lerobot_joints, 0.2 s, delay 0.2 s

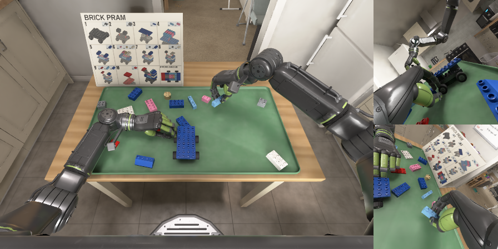R joints 58 38 -59 93 63 -64 2, 549 -123 114, 1 -1 -100, 72 69 0, 10, tips 15 34 124, 23 60 125, 6 58 125, -10 41 57, -21 41 51. L joints 22 21 -22 74 108 -78 -90, 438 60 33, -2 -70 -72, 2 72 -70, 12, tips 15 -34 124, 23 -62 126, 6 -60 125, -10 -40 66, -22 -39 59. Torso joints 457. Base. Head 0 55. Camera 95 0 595, 57 0 -82, 0 -100 0
{"right_j1.pos": 57.7, "right_j2.pos": 37.8, "right_j3.pos": -58.6, "right_j4.pos": 93.1, "right_j5.pos": 63.4, "right_j6.pos": -63.5, "right_j7.pos": 2.0, "right_grip.pos": 10, "right_thumb_x.pos": 15.5, "right_thumb_y.pos": 33.9, "right_thumb_z.pos": 124.0, "right_index_x.pos": 23.2, "right_index_y.pos": 59.7, "right_index_z.pos": 125.2, "right_middle_x.pos": 6.0, "right_middle_y.pos": 58.1, "right_middle_z.pos": 125.2, "right_ring_x.pos": -10.0, "right_ring_y.pos": 40.9, "right_ring_z.pos": 56.6, "right_little_x.pos": -21.5, "right_little_y.pos": 40.8, "right_little_z.pos": 51.1, "left_j1.pos": 22.3, "left_j2.pos": 21.3, "left_j3.pos": -21.6, "left_j4.pos": 73.6, "left_j5.pos": 108.3, "left_j6.pos": -78.3, "left_j7.pos": -89.8, "left_grip.pos": 13, "left_thumb_x.pos": 15.3, "left_thumb_y.pos": -33.5, "left_thumb_z.pos": 124.4, "left_index_x.pos": 23.4, "left_index_y.pos": -61.6, "left_index_z.pos": 125.9, "left_middle_x.pos": 6.4, "left_middle_y.pos": -60.0, "left_middle_z.pos": 124.9, "left_ring_x.pos": -9.9, "left_ring_y.pos": -40.1, "left_ring_z.pos": 65.8, "left_little_x.pos": -21.6, "left_little_y.pos": -39.4, "left_little_z.pos": 59.2, "t1.pos": 457.0, "forward.pos": 0.0, "left.pos": 0.0, "turn_left.pos": 0.0, "pan.pos": 0.0, "tilt.pos": 55.1}

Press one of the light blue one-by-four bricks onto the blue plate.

{"right_j1.pos": 56.1, "right_j2.pos": 37.3, "right_j3.pos": -60.3, "right_j4.pos": 101.8, "right_j5.pos": 76.2, "right_j6.pos": -66.5, "right_j7.pos": -17.9, "right_grip.pos": 0, "right_thumb_x.pos": 16.8, "right_thumb_y.pos": 56.9, "right_thumb_z.pos": 115.0, "right_index_x.pos": 22.0, "right_index_y.pos": 49.3, "right_index_z.pos": 121.7, "right_middle_x.pos": 5.5, "right_middle_y.pos": 46.3, "right_middle_z.pos": 119.6, "right_ring_x.pos": -10.0, "right_ring_y.pos": 42.9, "right_ring_z.pos": 55.6, "right_little_x.pos": -21.5, "right_little_y.pos": 41.8, "right_little_z.pos": 51.1, "left_j1.pos": 22.2, "left_j2.pos": 21.2, "left_j3.pos": -21.8, "left_j4.pos": 73.4, "left_j5.pos": 108.0, "left_j6.pos": -78.3, "left_j7.pos": -89.9, "left_grip.pos": 12, "left_thumb_x.pos": 15.3, "left_thumb_y.pos": -33.3, "left_thumb_z.pos": 124.5, "left_index_x.pos": 24.4, "left_index_y.pos": -59.6, "left_index_z.pos": 124.9, "left_middle_x.pos": 6.4, "left_middle_y.pos": -60.2, "left_middle_z.pos": 125.0, "left_ring_x.pos": -9.9, "left_ring_y.pos": -40.3, "left_ring_z.pos": 65.8, "left_little_x.pos": -21.3, "left_little_y.pos": -39.0, "left_little_z.pos": 59.6, "t1.pos": 456.9, "forward.pos": 0.0, "left.pos": 0.1, "turn_left.pos": 0.0, "pan.pos": 0.1, "tilt.pos": 55.0}
